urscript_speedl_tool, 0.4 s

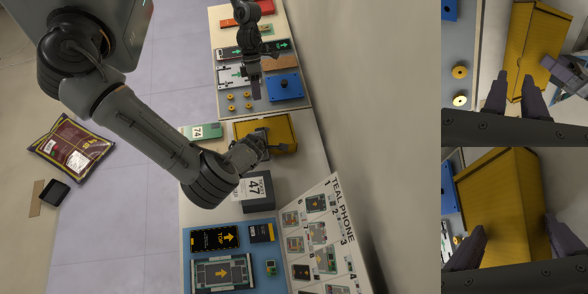R 38 1035 621, 28 79 54, 10 54 -84, 86. L 11 962 786, 7 81 -58, 9 -59 -80, 24. Base. Camera 1868, -11 85 51, 99 13 0

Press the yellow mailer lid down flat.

speedl(in_tool([0.016, -0.013, -0.051, -0.01, 0.01, 0.02]), a=5) # right
rq_move(129) # right
speedl(in_tool([0.039, 0.032, 0.021, 0.19, 0.06, 0.02]), a=5) # left
rq_move(255) # left
set_base([0.000, 0.000, 0.000])
